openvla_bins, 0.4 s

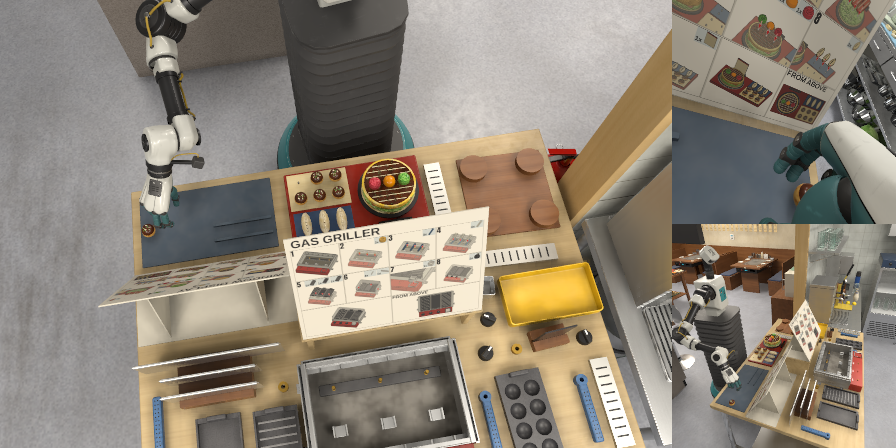R -433 -30 1591, 3 37 93, -26 90 -35, 42, tips 15 19 124, 23 75 125, 6 76 125, -10 40 66, -21 39 60. Base. Camera 1538, -2 -37 -93

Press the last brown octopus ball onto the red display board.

76 138 127 128 142 163 111 128 128 128 128 128 128 128 128 128 128 128 128 128 128 128 128 128 128
